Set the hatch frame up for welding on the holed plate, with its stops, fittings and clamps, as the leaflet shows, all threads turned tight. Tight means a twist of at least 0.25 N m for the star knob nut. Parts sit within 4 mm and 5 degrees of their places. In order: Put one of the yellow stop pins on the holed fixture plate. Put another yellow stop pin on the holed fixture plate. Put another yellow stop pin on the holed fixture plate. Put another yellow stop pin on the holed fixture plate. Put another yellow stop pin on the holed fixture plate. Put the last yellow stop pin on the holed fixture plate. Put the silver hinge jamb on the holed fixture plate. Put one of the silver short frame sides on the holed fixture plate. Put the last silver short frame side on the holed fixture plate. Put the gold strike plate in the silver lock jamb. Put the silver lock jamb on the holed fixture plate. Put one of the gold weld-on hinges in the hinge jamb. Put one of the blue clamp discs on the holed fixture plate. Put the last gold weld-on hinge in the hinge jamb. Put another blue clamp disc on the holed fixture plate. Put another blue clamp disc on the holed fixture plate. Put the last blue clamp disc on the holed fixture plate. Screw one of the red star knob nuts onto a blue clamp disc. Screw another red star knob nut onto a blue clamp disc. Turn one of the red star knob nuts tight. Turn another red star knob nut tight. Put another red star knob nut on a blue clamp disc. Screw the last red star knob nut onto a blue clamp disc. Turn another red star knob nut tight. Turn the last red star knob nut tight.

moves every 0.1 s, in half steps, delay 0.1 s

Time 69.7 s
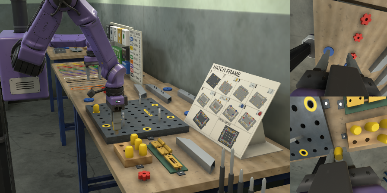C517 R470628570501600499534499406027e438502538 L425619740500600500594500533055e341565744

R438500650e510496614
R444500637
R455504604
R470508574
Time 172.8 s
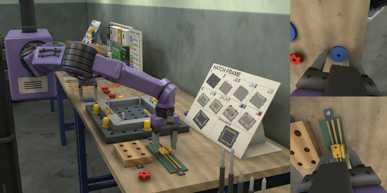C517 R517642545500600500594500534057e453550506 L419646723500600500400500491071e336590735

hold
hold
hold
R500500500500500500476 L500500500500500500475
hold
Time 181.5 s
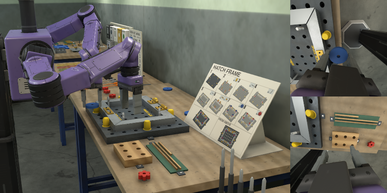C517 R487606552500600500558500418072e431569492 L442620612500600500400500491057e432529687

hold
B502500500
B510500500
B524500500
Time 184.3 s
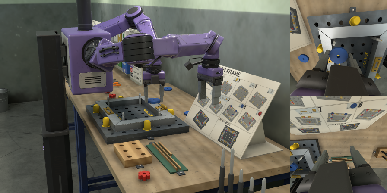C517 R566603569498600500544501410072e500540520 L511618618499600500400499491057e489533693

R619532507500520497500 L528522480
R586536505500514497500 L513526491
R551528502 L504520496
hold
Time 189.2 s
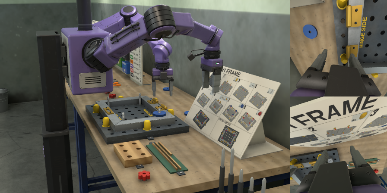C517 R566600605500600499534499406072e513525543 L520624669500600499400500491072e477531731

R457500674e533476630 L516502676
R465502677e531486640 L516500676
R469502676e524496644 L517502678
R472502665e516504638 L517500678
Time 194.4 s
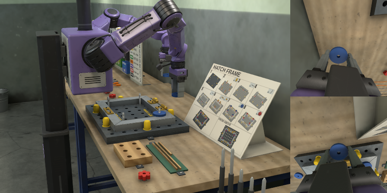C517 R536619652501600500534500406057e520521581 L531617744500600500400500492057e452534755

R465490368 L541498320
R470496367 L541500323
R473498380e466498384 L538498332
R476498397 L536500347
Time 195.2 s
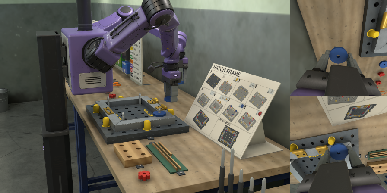C517 R527616619500600500534500406057e511516550 L542616697500600500400500492057e473532736

hold
hold
hold
hold
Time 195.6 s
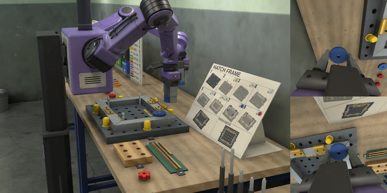C517 R526616618500600500534500406057e510516548 L542616694500600500400500492057e475532735

B499500500
B492500500
B480500500
B465500500
R490494498501500499500 B452500500
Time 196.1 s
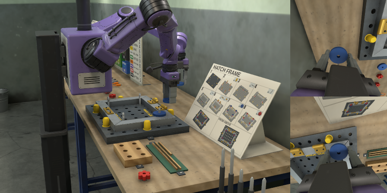C517 R523617616499600499534500406057e503516546 L539617692499600500400499492057e468532732

B442500499
R493494498 B437500499
B435500499
B437500500
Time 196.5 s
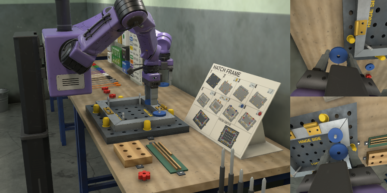C517 R502616610500600500534500406057e486517540 L518616686500600500400500492057e451532727

B444500500
L500500500 B454500500
B466500500
B481500500
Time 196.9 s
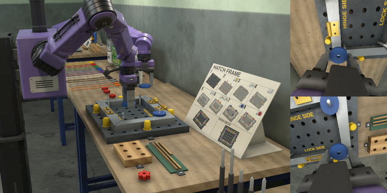C517 R478616602500600500534500406057e461516532 L494615678500600500400500492057e426532719

hold
hold
hold
hold
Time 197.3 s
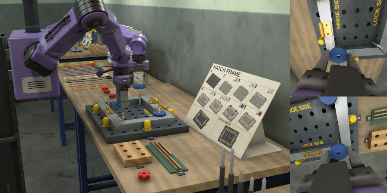C517 R476616601500600500534500406057e459516532 L492616677500600500400500492057e425532718

hold
R496502498 L493496498
R497512500 L496500501
R499522501 L496510501
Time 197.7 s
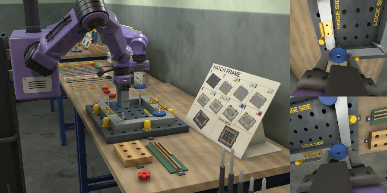C517 R476616601500600500534500406057e460517532 L492616677500600500400500492057e425532718

R497526500 L496518501
R496526498 L494526500
R494520497 L494528500
R496514498501500499500 L497524500
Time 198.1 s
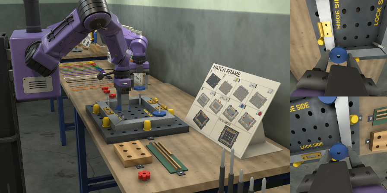C517 R475620601500600500534500406057e461517534 L491619677500600500400500492057e425534719

hold
hold
hold
hold
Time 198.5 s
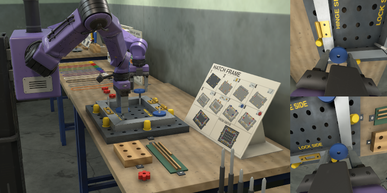C517 R475622601500600500534500406057e461518534 L491621677500600500400500492057e425535719

hold
R501500501 L500500500
R504502502 L503502500
R504506502 L503506500
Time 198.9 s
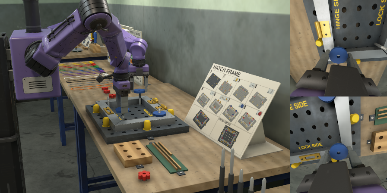C517 R475622601500600500534500406057e461518534 L491622677500600500400500492057e425535719

R501510501 L503510500
R500512500 L501512501
R500512500 L500514500
R500512500 L500514500
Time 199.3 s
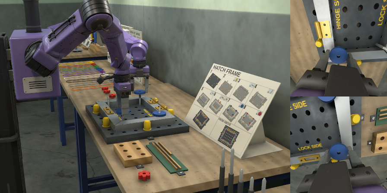C517 R476624601500600500534500406057e463518535 L492623677500600500400500492057e426536718

R500512500 L500512500
R500514500e508510506 L500512500
R500514500e508510503 L500512500
R500514500e508510503 L499512499
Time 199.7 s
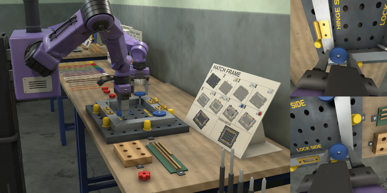C517 R476626601500600500534500406057e464519536 L492626677500600500400500492057e427537718

R500512500e507508505 L499512499
R499512499e505506506 L499514499
R499512499e505506509 L500514500
R500512500e507506507 L500514500
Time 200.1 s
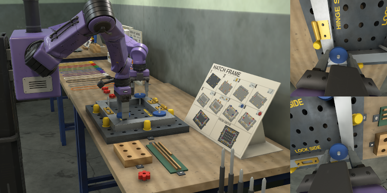C517 R476628601500600500534500406057e465520536 L492628677500600500400500492057e427538718

R499514501e507506507 L500512500
R499514501e508508506 L500512500
R497514500 L497512500
hold
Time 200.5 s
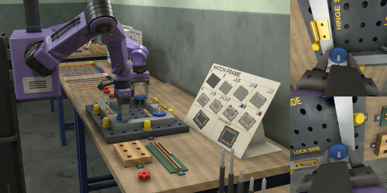C517 R476630601500600500534500406057e466521537 L492630677500600500400500492057e428539718

R499504499500500500515 L497506500501500499515
hold
R500500500
L500500500500500500500
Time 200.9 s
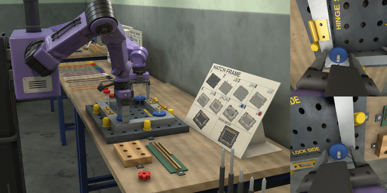C517 R476631601500600500534500406072e466522537 L492631677500600500400500492072e428539718

hold
hold
hold
hold
R499484499 L500494500
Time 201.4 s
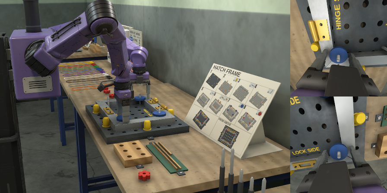C517 R476631601500600500534500406072e466522538 L492631677500600500400500492072e428539718

R499466499 L500486500
R500444497500498500500 L500476500
R500434489500492500500e467480462 L497470500
R507444466500478500500e464498438 L494472505
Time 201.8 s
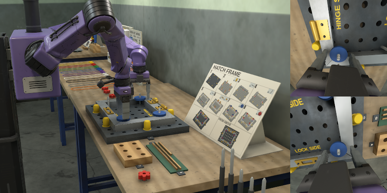C517 R476626601500600500535500406072e464520536 L492629677500600500400500492072e428539718

R514462438500460500497e462522412 L490476510
R524482399497436500500e451554376 L481486520
R533492368497416500500e434586349 L470492533
R537498346497402500500 L457496548
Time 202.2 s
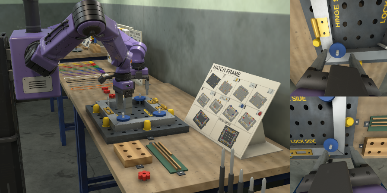C517 R479620589501600500559500419069e456525518 L489625680500600500400500492072e424536721

R536500339497398500495 L447498557
R526504364497410500500e399674373 L448500556
R517504397499428501500e414714413 L456500546
R514506427499444501500e432724454 L465502538
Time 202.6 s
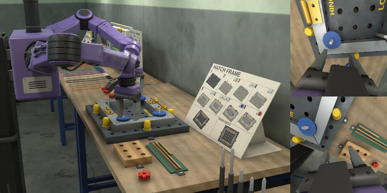C517 R484619567501600501589500455064e440550496 L482625688501600500400501492072e417535728

R515504440497452500500e444692481 L470500533
R514504438497458500500e451634497 L473502530
R514504430496458498497e449588498 L469500534
R521502402496440498500e438562495 L456500549
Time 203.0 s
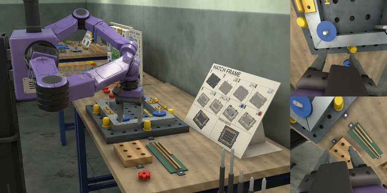C517 R486620558500600501598500478063e432576494 L478625693501600500400501492072e412534732

R528502368496418498495e427560497 L442500564
R534500340497400500500e425560501 L429500577
R538500323497392500497e435548503 L426500579
R538502317497388500500e449534504 L429504577
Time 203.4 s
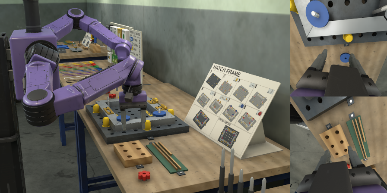C517 R490620541500600501599499517055e424583493 L470625702501600500400501492072e405534737

R538504320497388500500e465518500 L437512567
R536516330497392500500e477512502 L450528555
R534534346497402500500e488516505 L463542540
R526562378497422500500e491520508 L476552527
